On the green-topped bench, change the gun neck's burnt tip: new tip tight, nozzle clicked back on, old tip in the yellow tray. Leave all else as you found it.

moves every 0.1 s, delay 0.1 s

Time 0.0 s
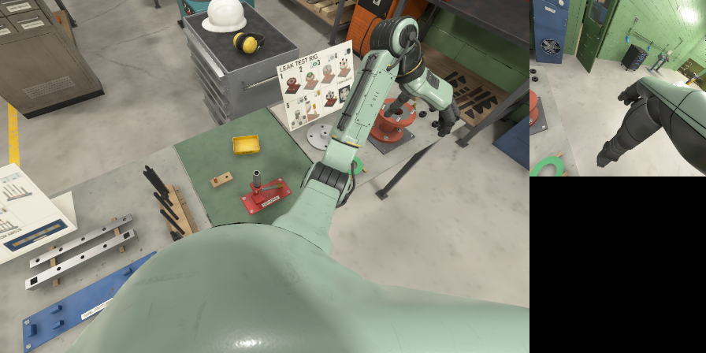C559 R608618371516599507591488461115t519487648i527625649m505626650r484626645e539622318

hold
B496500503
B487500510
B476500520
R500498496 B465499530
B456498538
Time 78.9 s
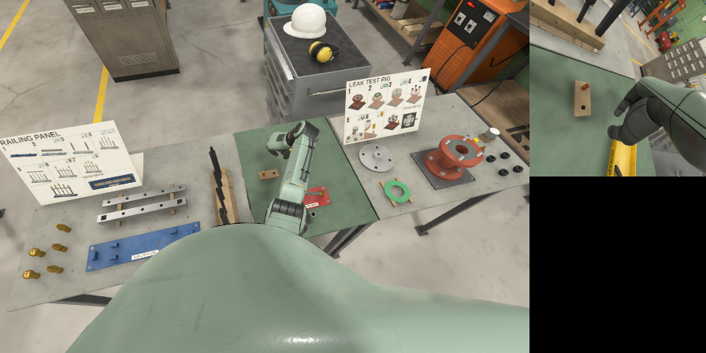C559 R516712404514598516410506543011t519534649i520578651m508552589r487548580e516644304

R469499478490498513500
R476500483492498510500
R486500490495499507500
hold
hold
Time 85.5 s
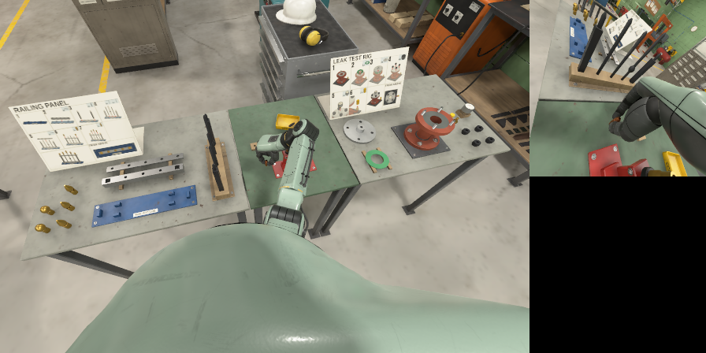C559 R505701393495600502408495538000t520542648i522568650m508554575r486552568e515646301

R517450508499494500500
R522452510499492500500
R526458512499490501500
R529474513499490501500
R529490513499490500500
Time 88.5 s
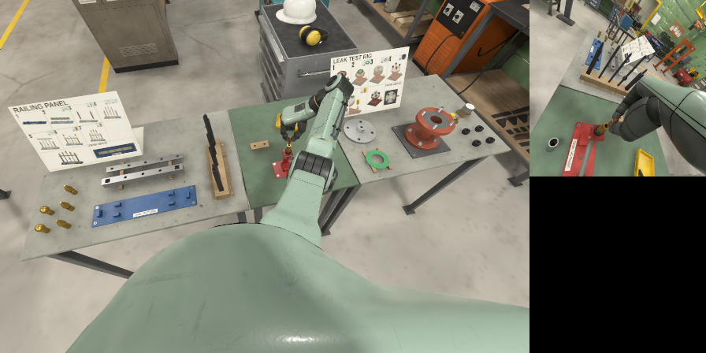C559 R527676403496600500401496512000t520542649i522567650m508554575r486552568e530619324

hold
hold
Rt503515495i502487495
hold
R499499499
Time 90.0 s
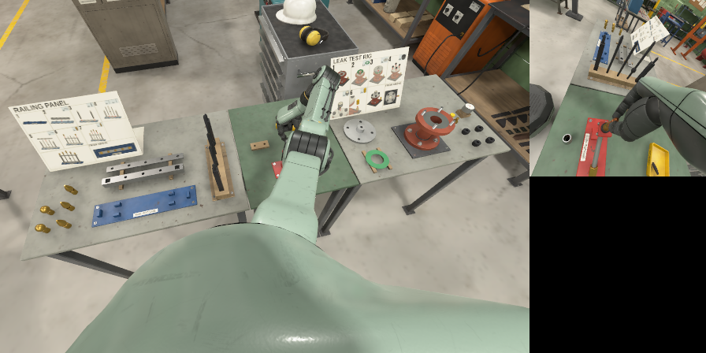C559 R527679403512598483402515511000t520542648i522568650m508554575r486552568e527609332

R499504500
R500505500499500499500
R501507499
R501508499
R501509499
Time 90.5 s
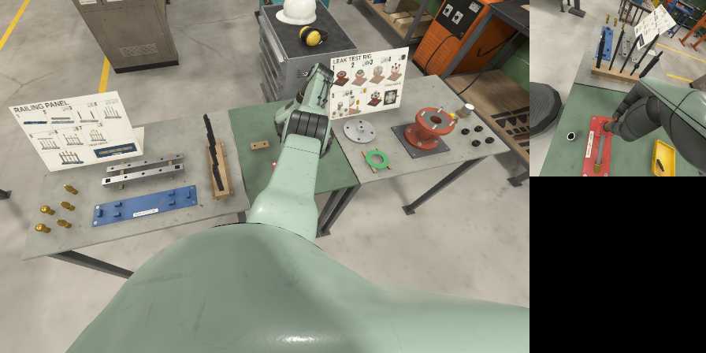C559 R527680404517596478403520511000t520543648i522568650m508554575r486552568e526599338

R501509499
hold
hold
R502503498
R502497498
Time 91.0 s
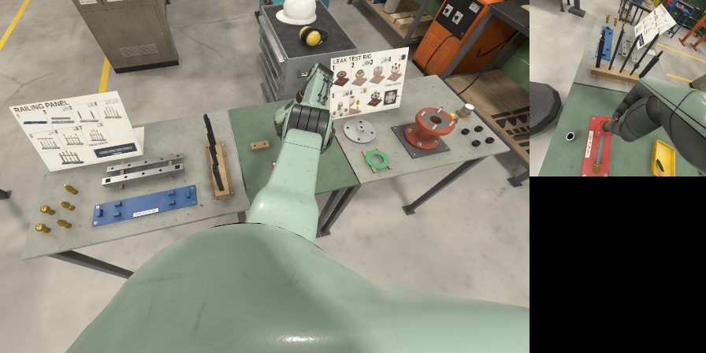C559 R527680404517596478403520511000t520543648i522568650m508554575r486552568e526596339

R501492499
R500489499
R500492499
R500497499
hold
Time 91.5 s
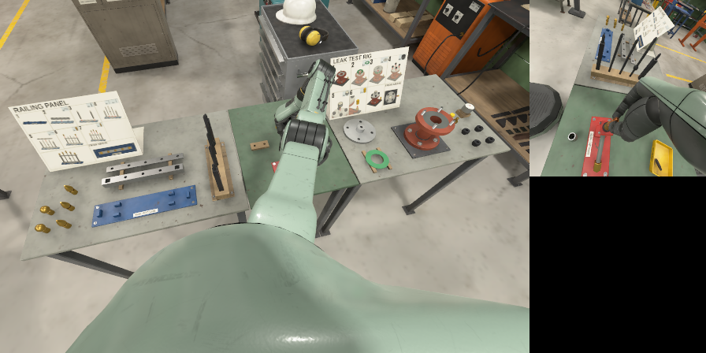C559 R527676403517596478403520511000t520543648i522568650m508554575r486552568e525604335

hold
hold
hold
R500499499502500503500
R501498499505500505500
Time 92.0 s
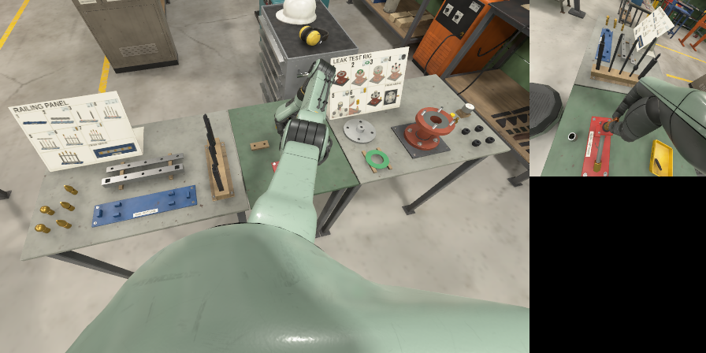C559 R527676403515597479402518512000t520543648i522568650m508554575r486552568e526605335

R502498498507500508500
R501498498508499510500
R502498498508499510500
R502499498508500510500
R501499498506500509500
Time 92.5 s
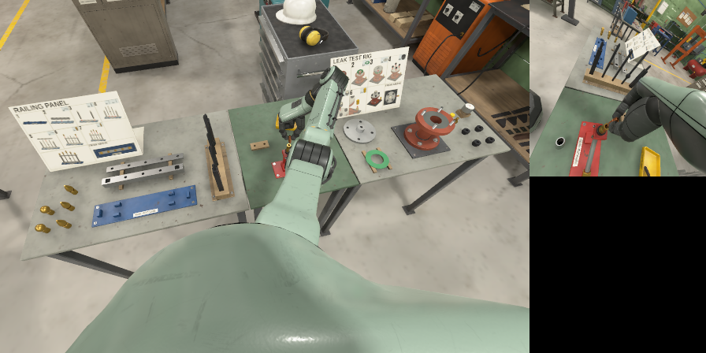C559 R527675403499600494401499512000t520543648i522568650m508554575r486552568e530616327

R500499499504499506500
R500500500502500503500
hold
hold
Rt501514496i502486496
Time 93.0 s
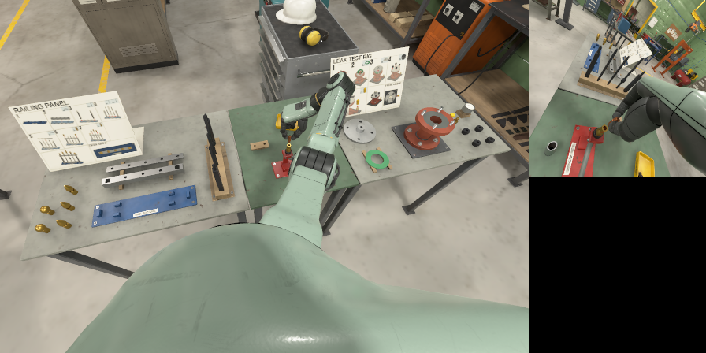C559 R527675403493600498401493512000t520543648i522568650m508554575r486552568e531617326

R500500499
R501505499500500501500
R502511498
R501510499500500501500
R500506500
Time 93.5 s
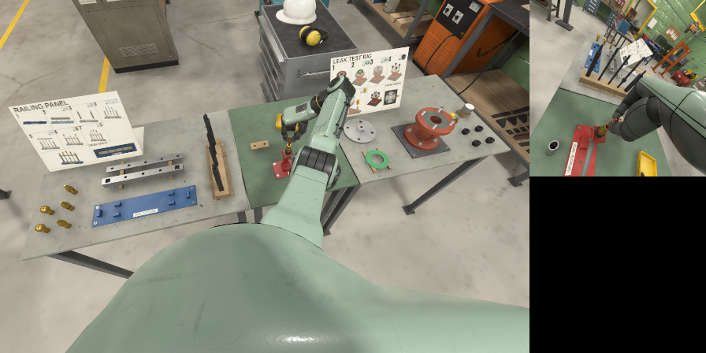C559 R527679403491600498401492512000t520542648i522568651m508554575r486552568e532617326

R500503500
R500503500
R500503500
R500503500
hold
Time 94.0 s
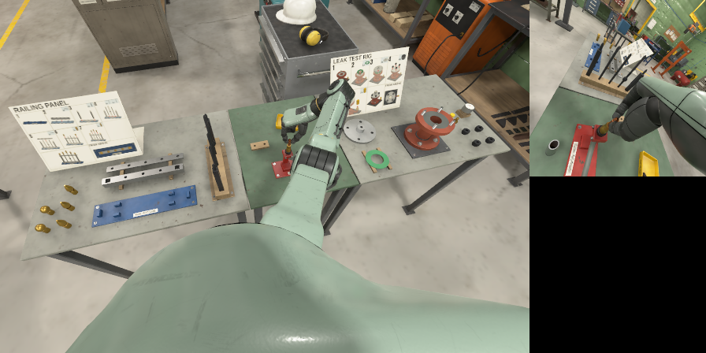C559 R527680403491600498401492512000t520542648i522568651m508554575r486552568e532616326

hold
R500503500500507500500t502516495i503484494
R500503500500516500500t502519493i503481492
R500502499500521500500
R500502499500523500500
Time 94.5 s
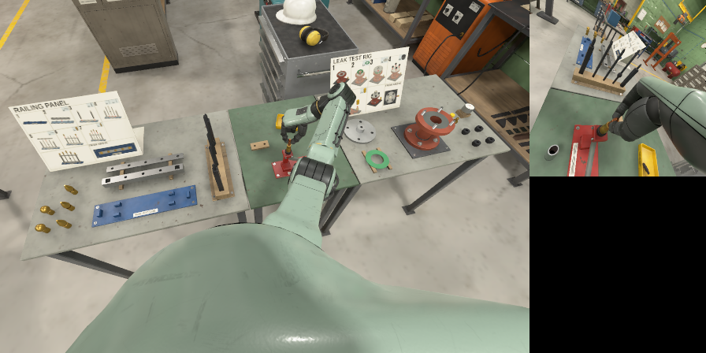C559 R527680403491600500405492531000t519543648i522567650m508554575r486552568e531626319

R500502500500526500500t503519493
R500502499500529500500
R500502499500531500500
R500502499500533500500
R499502499500535500500
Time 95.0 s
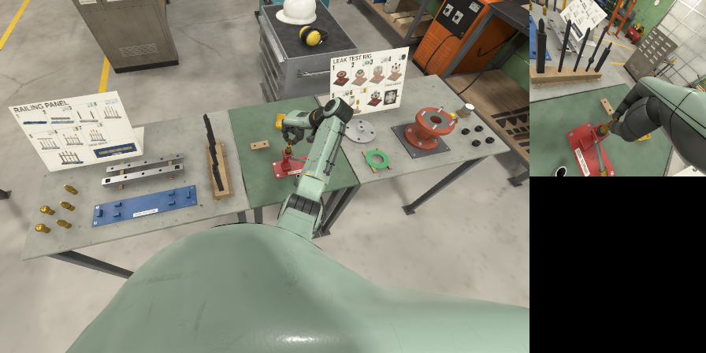C559 R528680403492600504436492577000t519543648i522567650m508554575r486552568e524643303

R499502499501537500500
R499502499501536500500
R499502499500535499500
R499502499500534499500
R499502499500533500500
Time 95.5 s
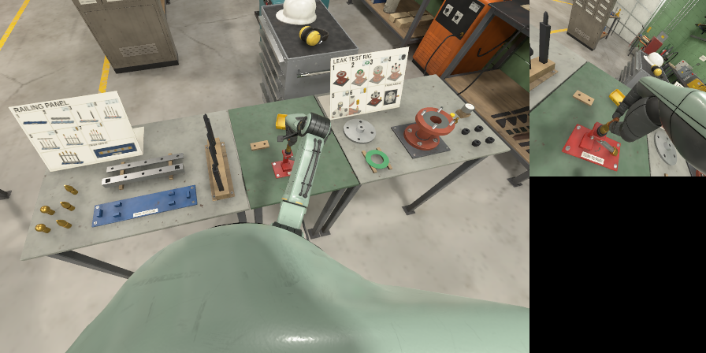C559 R528680403496600508492492599000t519543648i522567650m508554575r486552568e515652291

R498502499500533500500
R498502499500533499500
R498502500500533499500
R498502500500533499500t505519494
R498502500499534499500
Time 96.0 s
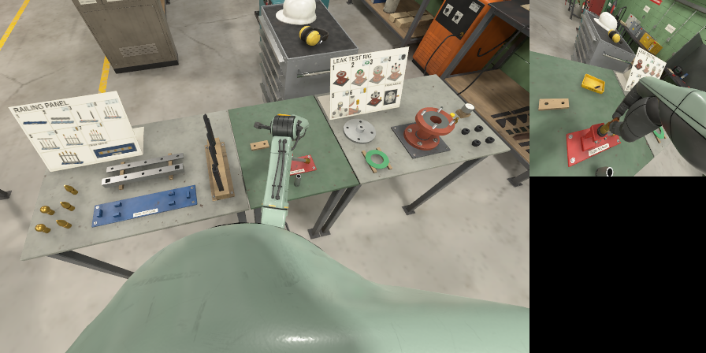C559 R528680403502600509557491582000t519543648i522568650m508554575r486552568e505654289

R498502500499535500500
R498502500500536500500
R498502501499538499500
R498502501499539499500
R498502501499537499500
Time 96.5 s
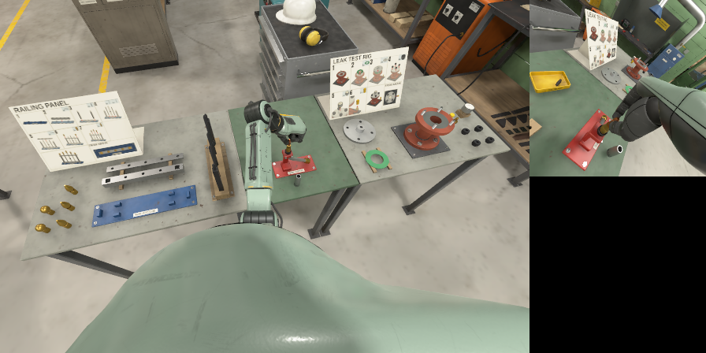C559 R527680403507600506594492533000t519543648i522568650m508554575r486552568e499648300

R498502501499535500500
R499502501499533500500
R499502501499529500500
R499502501499524500500
R499502501499522500500
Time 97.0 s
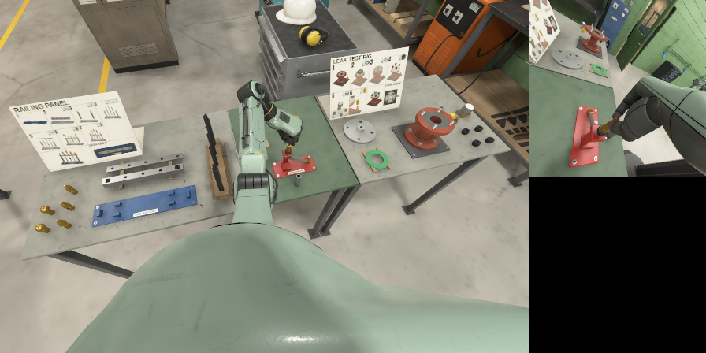C559 R527680403509600501595491469000t519543648i522568650m508554575r486552568e496630322

R499501501500521501500
R499500501500515501500
R499498500
R499497500
hold
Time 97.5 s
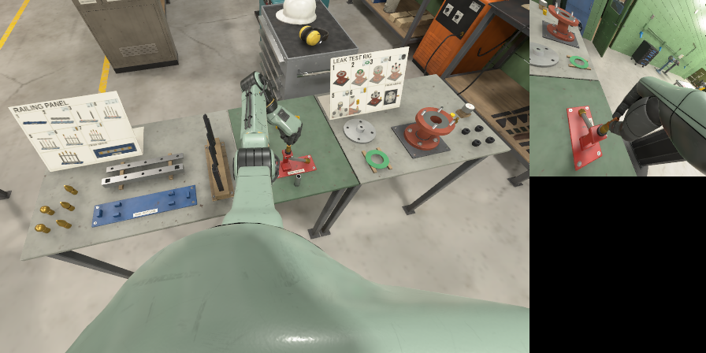C559 R527680402509600498586492449000t520543648i522568650m508554575r486552568e497620329

hold
Rt502511496i502488496
R499498501500499500500t500502499i500498499
R499498501500498500500t500499500i500501500
R499499500500496500500
R500499500500491500500t500499500i500500499
R500500499500486499500t500499500
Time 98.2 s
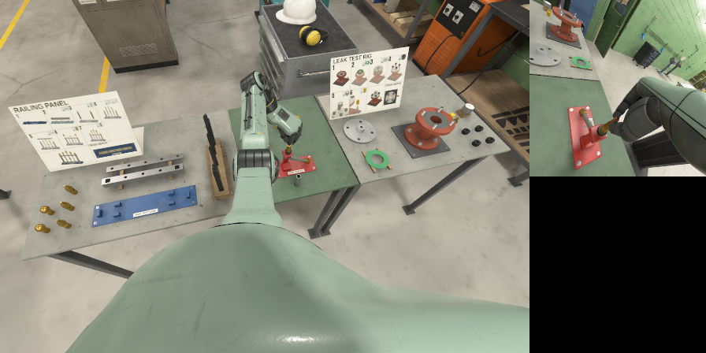C559 R527680402508600499588492454001t520542648i521571651m508554575r486552568e496623327

R500501499500480499500t500496500i499503499
R500502498500474499500t500495500i499506500m500500502r500498505
R499501498500472499500m500499508r500499506
R500501499500470499500i500502500m500499506r500499506
R501502499499465499500m500499509r501499506
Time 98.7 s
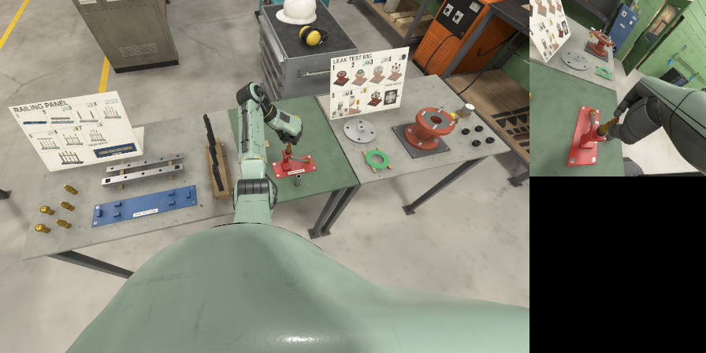C559 R527680402509600502600491497009t519537648i521577650m508553580r486551573e496640311

R501503499499462499500r501498505
R500502499500462499500m500500506r500498504
R501501499500463499500r500499502
R501501499500464500500
R501502500499466500500
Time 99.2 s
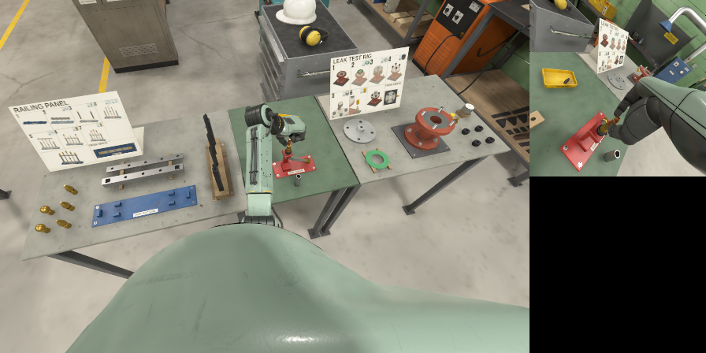C559 R527680402509599506581489558008t519537648i521576650m508552589r486548579e500651295

R501502500499467500500m500500501
R501502500499468500500
R501501500499468500500
R500501500499468501500
R501502501498468501500
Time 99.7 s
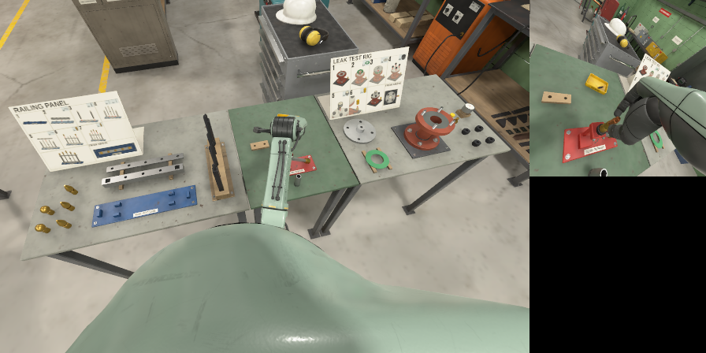C559 R527681402506600508530491595008t519537648i521576650m508552590r487548579e507655287

R501502501498468501500
R501501501498468501500
R501501501497467501500
R500501501497465501500
R500501501497463501500
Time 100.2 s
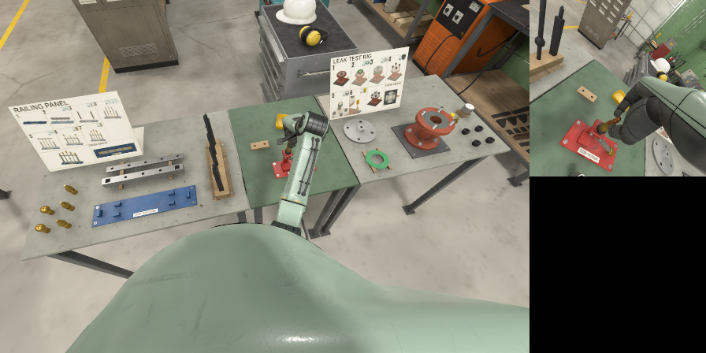C559 R527682402502600506462496593008t519537648i521576650m508552590r487548579e517649296

R501501501496463501500
R501500501496465501500
R500500500496467501500
R499500500497477501500
R499499500499490500500
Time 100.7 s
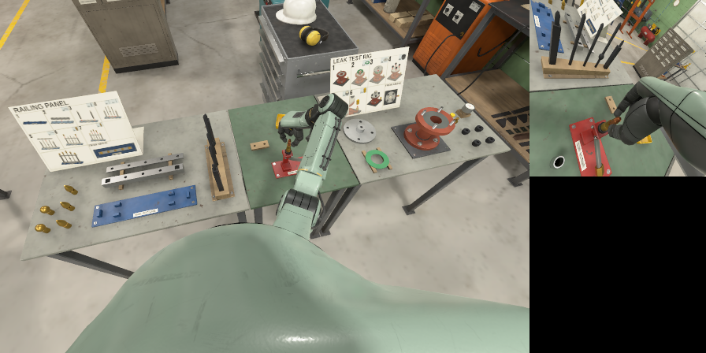C559 R527682403500600501414500550008t519537648i521576650m508552590r487548579e526635312

R500499499
hold
Rt500499500
Rt500503500i500497500
Ri500496500
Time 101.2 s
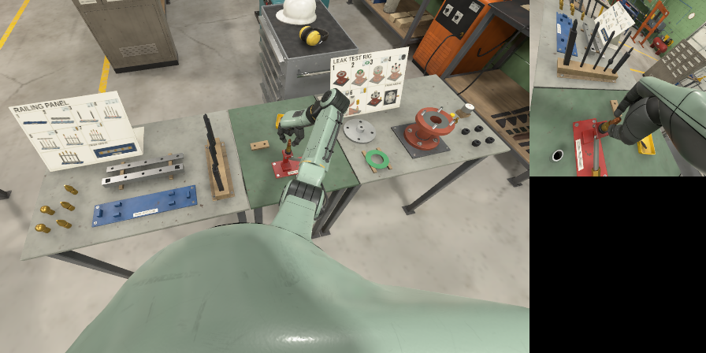C559 R527682403500600501411500546008t519536648i521576650m508552590r487548579e526634313

Ri500496500
Rt500503500i500496500
Ri501496500
Rt500503500i501496500
Rt500498500i501496500
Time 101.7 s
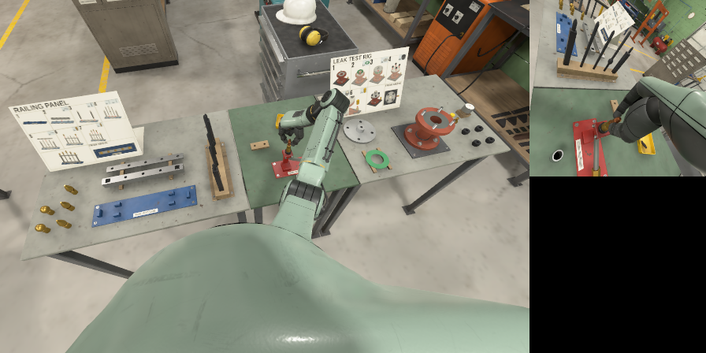C559 R527682403500600500411500547001t520541648i522570650m508552590r487548579e526634313

Rt500503499i500497499
Rt501509497i501491496m500500497r500500498
Rt501516495i502486494m500499496r500500496
R500500500500512500500t502516495i503485494
R500500500500528500500m500500496r500500496
R500499499500536500500i502486495m500500496r500500497
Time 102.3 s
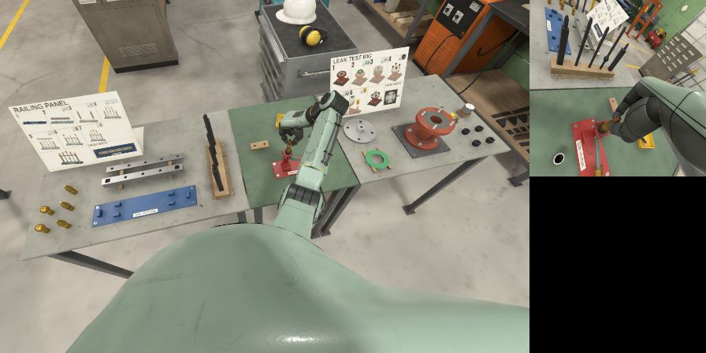C559 R527682403500600500423500564000t520542648i523567649m508552585r487548575e524639308

R500500499500537500500m500500496r500500497
R500500500500537500500m500500496r500501497
R500500500500537500500
R500500500500536500500m500500496r500501497
R499500500500535499500
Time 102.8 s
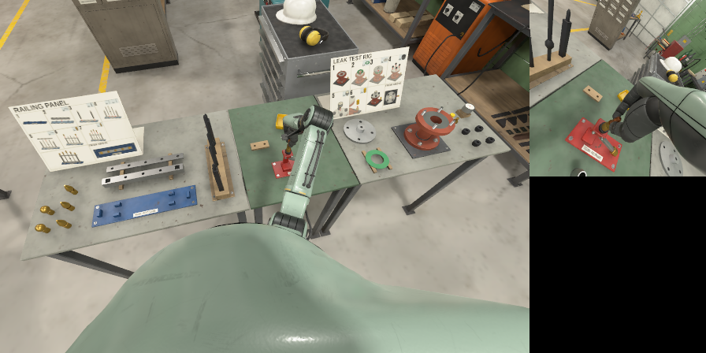C559 R527682403499600499483501598000t519543648i522568649m508552579r487549570e515650295

R500500500500534499500m500501497r500501498
R500500500500534499500
R500500500500534499500m500502499r500502499
R500500500500534499500
R499500500500534499500
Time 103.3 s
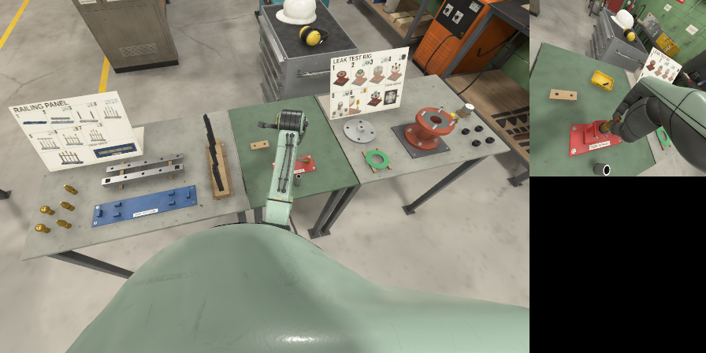C559 R528682403499600500547500588000t519542648i522568649m508554576r487552568e507652293

R499500500499535499500
R500500500499536499500
R500500500499537499500
R499500500499538499500
R499500500499539500500
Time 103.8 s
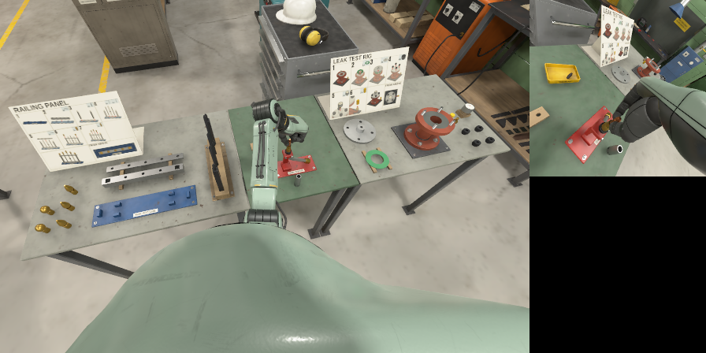C559 R528682403500600501593500537000t519543648i522568649m508554576r487552568e501646303

R499500500499539500500
R499500500499539500500
R499500500499536500500
R499500500499531500500
R499500500499528500500
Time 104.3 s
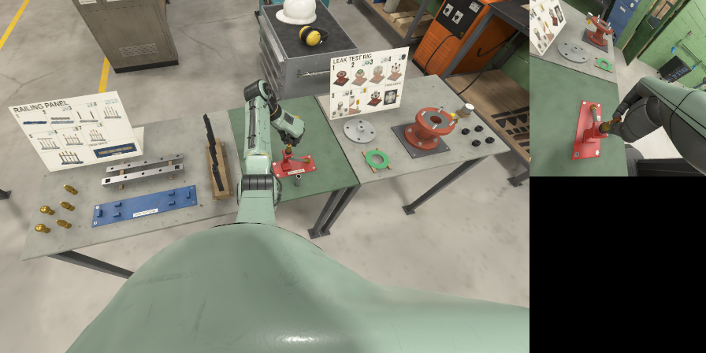C559 R528682403500600501595500468000t518543648i522568649m508554576r487552568e499630321

R499499499499523501500
R499499499499512501500
hold
hold
Rt503512496i502488495
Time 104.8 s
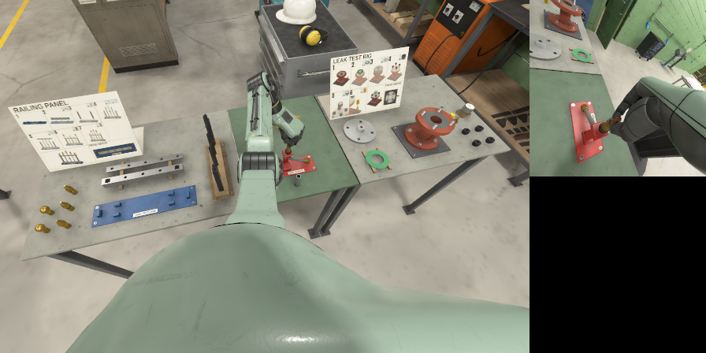C559 R527682402500600501586500449000t519543648i522568649m508554576r487552568e499622328

R500500500t501505499i501495499
R500500500499498500500t499500500i500501500
R499500500500496500500t500499500
R499500500500491500500
R500500500500485500500t500499500i500500499
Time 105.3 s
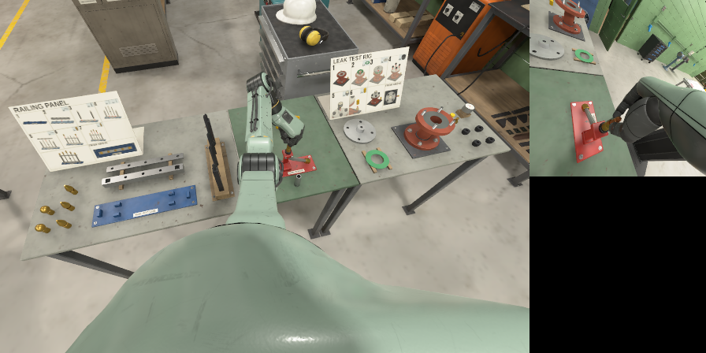C559 R527682402500600500590500456002t519541648i522570650m508554576r487552568e499624326

R500500500500477500500t500498500i500501500
R500500500500470500500t500497500i500503500
R500500499500467500500t500498500i499502500
R500500499500465500500m500500501r500500501
R500501500501462500500t500499500i499502500m500501504r500498505
